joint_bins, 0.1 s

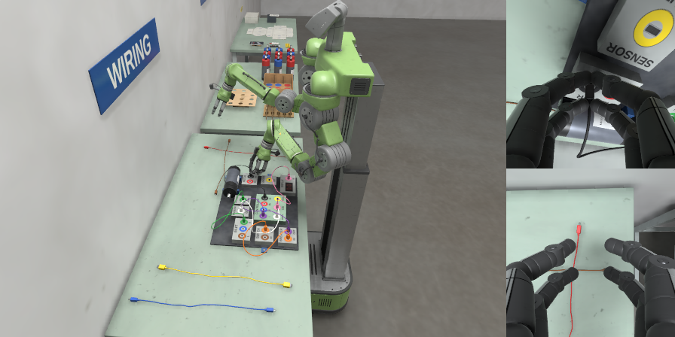R joints 20 -18 95 40 47 -116 111, 569 -338 1023, 41 0 -91, 0 -100 0, 30, tips 18 -23 147, 18 23 146, -18 23 147, -18 -23 147. L joints -57 -39 65 80 22 -125 27, 336 -23 859, 35 13 -93, -37 93 -1, 0, tips 18 6 145, 18 -6 145, -18 -9 146, -18 8 146. Torso joints 722. Base. Camera 233 1405 1925, 6 -80 -59, -100 -8 0

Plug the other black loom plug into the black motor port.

128 128 128 128 128 128 128 61 128 128 128 128 128 128 128 128 128 128 128 128 128 127 130 128 129 126 129 28 128 128 128 128 128 129 128 127 128 128 129 128 128 128 128 128
